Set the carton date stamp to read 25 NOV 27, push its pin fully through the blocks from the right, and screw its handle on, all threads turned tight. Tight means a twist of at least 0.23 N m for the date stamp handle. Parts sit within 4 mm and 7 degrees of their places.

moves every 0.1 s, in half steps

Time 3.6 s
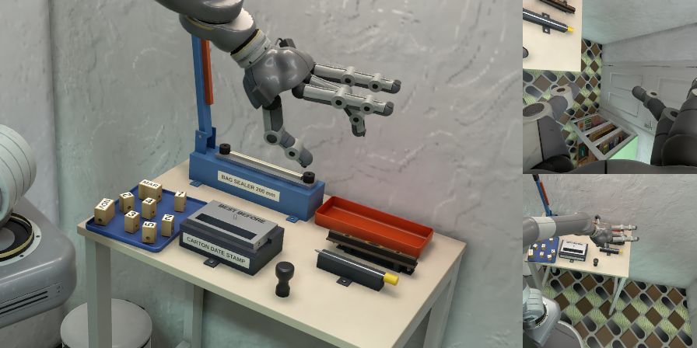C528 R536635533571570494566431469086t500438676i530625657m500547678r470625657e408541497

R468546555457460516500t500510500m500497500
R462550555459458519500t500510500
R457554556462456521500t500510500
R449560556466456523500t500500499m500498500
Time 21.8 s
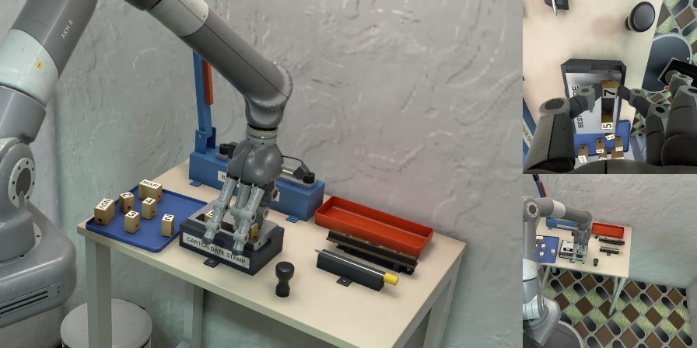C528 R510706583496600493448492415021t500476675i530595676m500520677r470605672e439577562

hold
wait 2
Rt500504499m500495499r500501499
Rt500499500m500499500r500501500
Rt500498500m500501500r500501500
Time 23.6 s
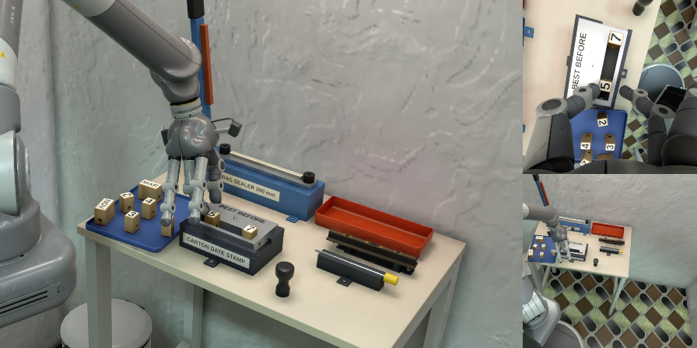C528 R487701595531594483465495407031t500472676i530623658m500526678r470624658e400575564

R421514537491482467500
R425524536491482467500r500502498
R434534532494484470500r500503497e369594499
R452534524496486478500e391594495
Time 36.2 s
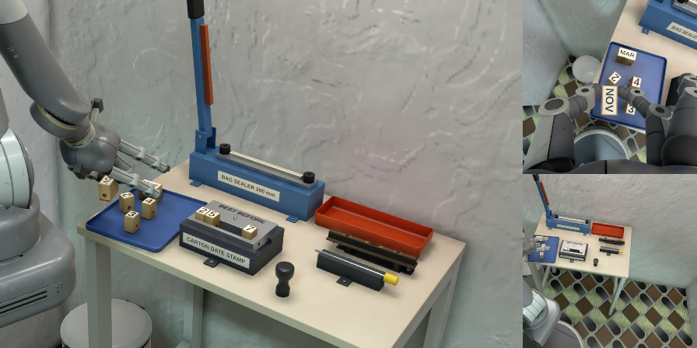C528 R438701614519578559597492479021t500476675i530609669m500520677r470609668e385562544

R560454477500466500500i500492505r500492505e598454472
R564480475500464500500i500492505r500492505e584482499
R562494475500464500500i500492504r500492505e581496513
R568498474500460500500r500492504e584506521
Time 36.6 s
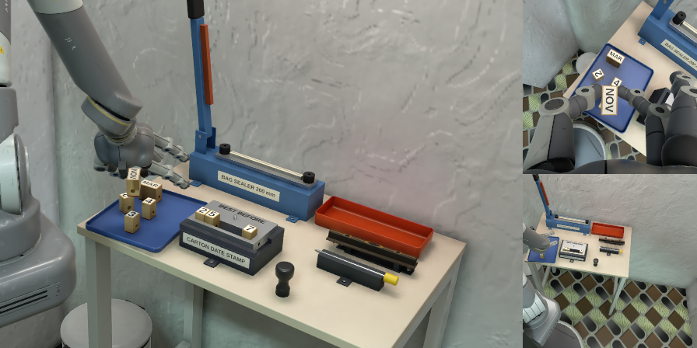C528 R451696609503578562599491507021t500476675i530600674m500520677r470600674e404556542

R578500469500456502500e585516529
R582500467498454502500i500496502e583526533
R589502464498450500500r500498501e590536539
R597502462500444500500e600548542
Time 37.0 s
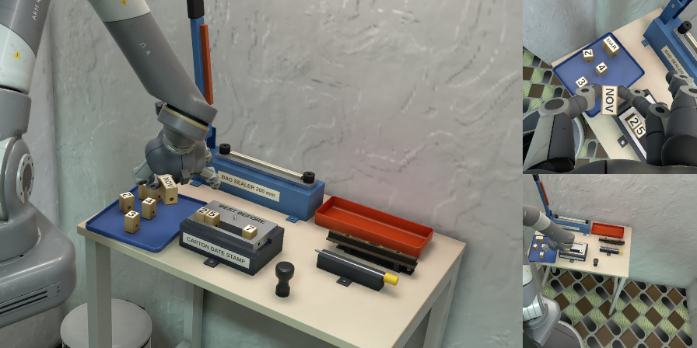C528 R470696602480578559590491543021t500476675i530595676m500520677r470596676e423561549

R605504459500440502500e608558539
R605506459498440500500e609566533
R593506464500446500500e596562522
R576506470500456500500
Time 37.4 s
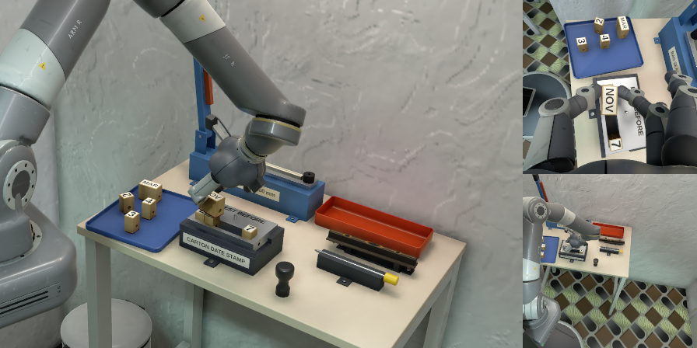C528 R491697593457578544563492577021t500476675i530595677m500520677r470595676e446574557

R552506480500468500500
R531504489500482500500
R514502495500492500500
hold
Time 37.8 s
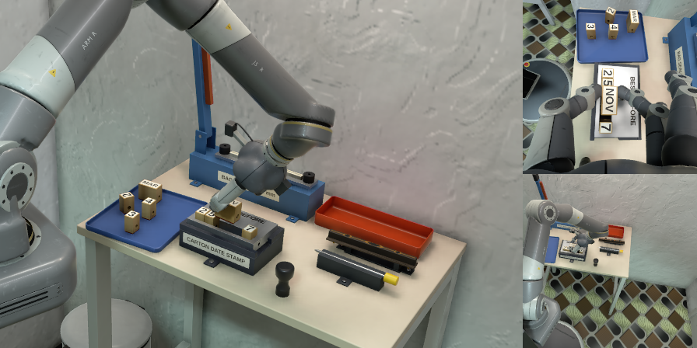C528 R497698591451578538553492585021t500476675i530595677m500520677r470595676e455581557

hold
hold
R498500500498502498500
R498502500496502494500
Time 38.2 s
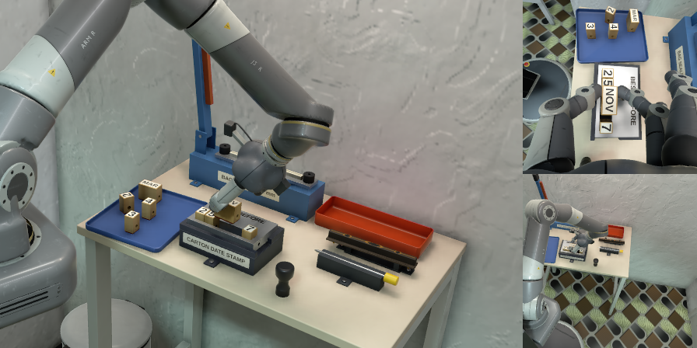C528 R497698591452579538553492584021t500476675i530595677m500520677r470595676e454580557

R498506500495502492500
R498508500
R500510498
R500512498
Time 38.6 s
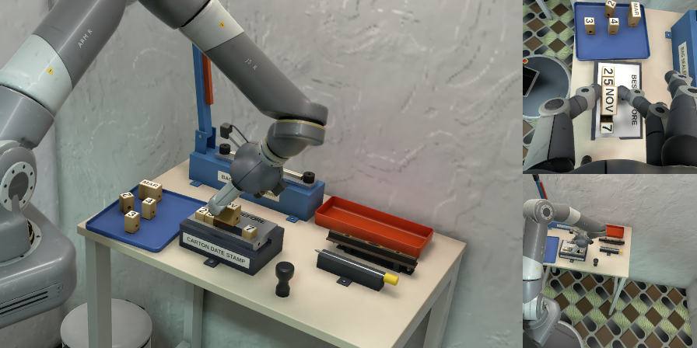C528 R497700591455581537554492584021t500476675i530595677m500520677r470595676e452580559

R500510500
R498510500
R500510500
R500510500
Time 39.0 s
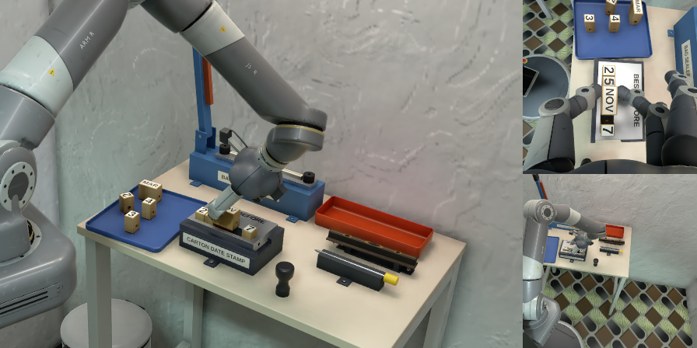C528 R496702591454581537554492584021t500476675i530595677m500520677r470595676e453582560

R500510500
R500510500
R500508500
R500508500
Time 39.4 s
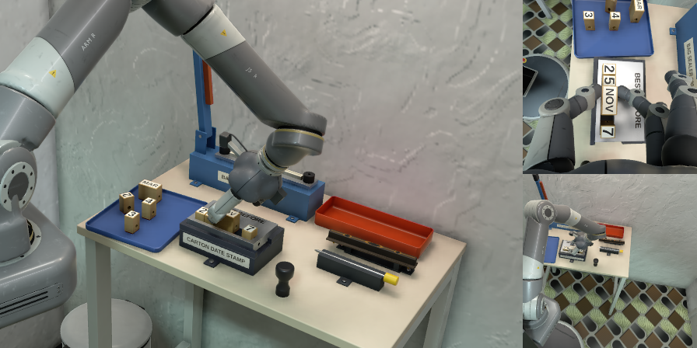C528 R496705591455581537554492584021t500476675i530595677m500520677r470595676e454583560

R498508500
R498508500
R498508500
R498508502
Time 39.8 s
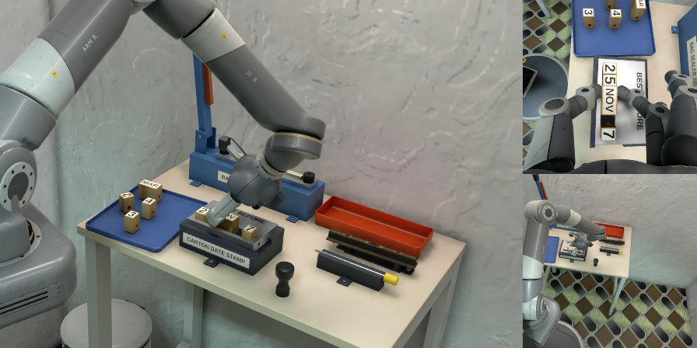C528 R496707591455581537554492584021t500476675i530595677m500520677r470595676e454584561

R498508502
R498508500
R500506498
R500504500
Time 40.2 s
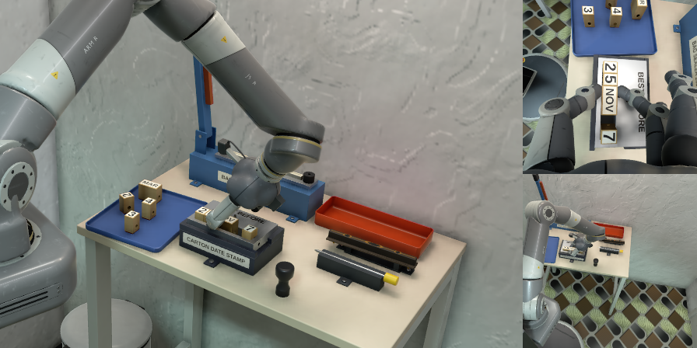C528 R496708591455581537554492584021t500476675i530595677m500520677r470595676e454585561

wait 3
Rt500504499m500494498
Rt500501500m500499500
Rt500499500m500501500
R500498498t500497500m500503500
R498486500t500497500
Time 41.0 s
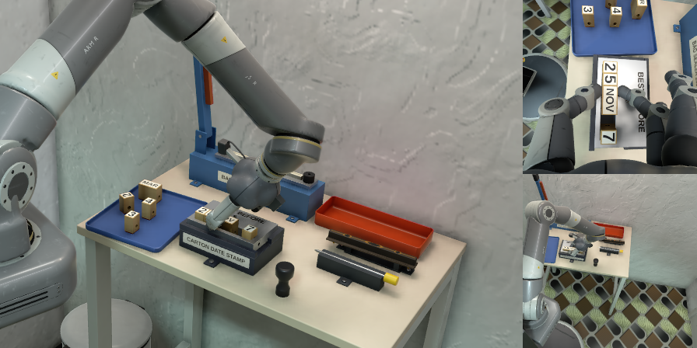C528 R496708591455581537554492584024t500475676i530595677m500522678r470595676e454585561

R496474502
R483466509500504500500i500510495m500502500r500510495
R466466521498508502500t500499500i500517491m500502500r500517491e462470497
R441478539498512504500i500521487r500522486e448472504
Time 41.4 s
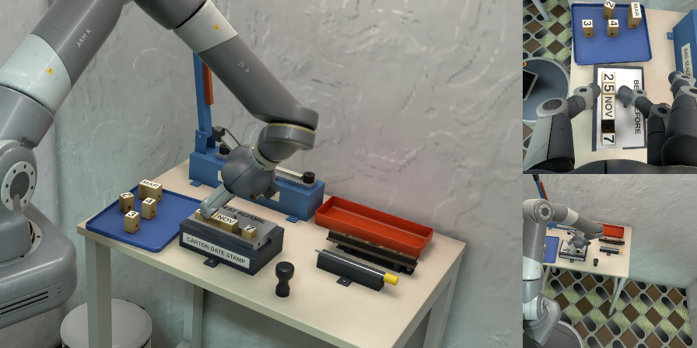C528 R492702594455581538556493582029t500473676i530603673m500525678r470604672e449580560

R420492555500516504500t500499500i500519487e438472505
R401500564500520504500m500501500r500512490e430468502
R389500569500524504500i500508493r500508493e424468498
R386504572500524504500i500504496r500506495e424474498
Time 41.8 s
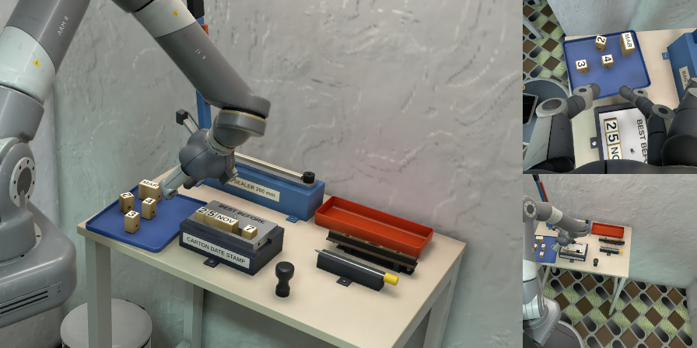C528 R471701607459580544569495573031t500472676i530622660m500526678r470621660e434573560

R388512572502522506500e430482500
R403524564502520504500i500502498e442496507
R420534551500518504500e457508514
R445532535502512502500e473512514
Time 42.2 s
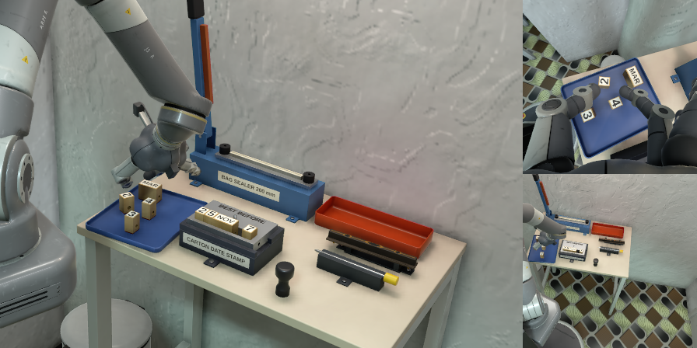C528 R449706621464578551579497561031t500472676i530624657m500526678r470624657e421572562

R468522521502506502500e485510511
R487510509
R498502502500502500500
hold
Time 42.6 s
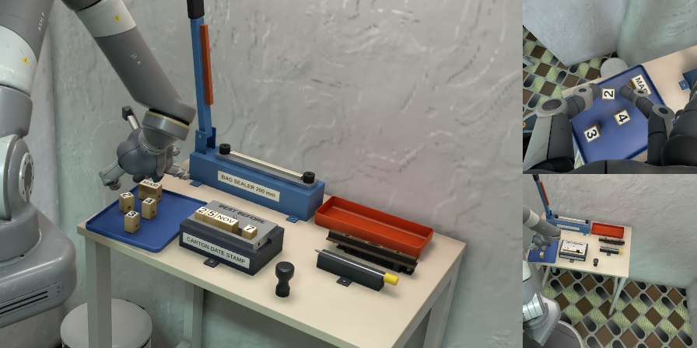C528 R444709624465578552581497558031t500472676i530624657m500526678r470624657e419573563

hold
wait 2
R502500498
hold
R502500500
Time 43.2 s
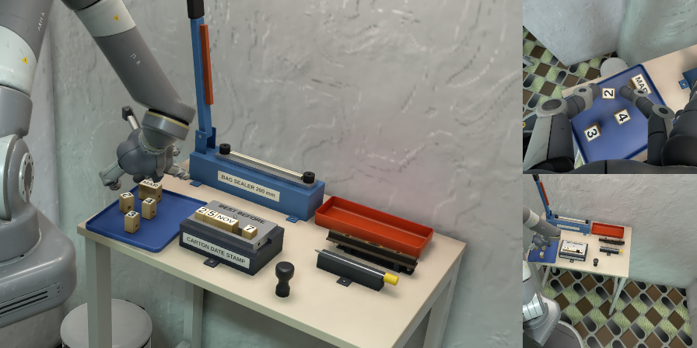C528 R445709624465578552581497558031t500472676i530624657m500526678r470624657e419573563

hold
hold
hold
R500514500
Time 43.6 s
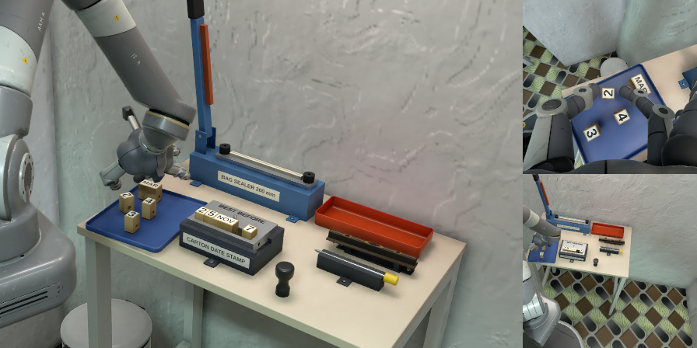C528 R445709624465578552581497558031t500472676i530624657m500526678r470624657e419573563

R500530500
R500538500
R500538500t500504500m500497500
R500528498m500496500
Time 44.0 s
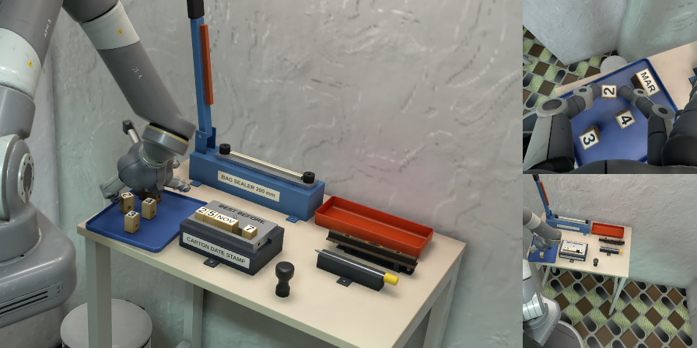C528 R445717624465578552581497558028t500473676i530624657m500525678r470624657e421579567

R500512500t500504500m500496500
R500504500t500504500m500496500
Rt500504500m500496500
Rt500502499i500499501m500496499r500499501
Rt500504498i500495504m500492497r500495504
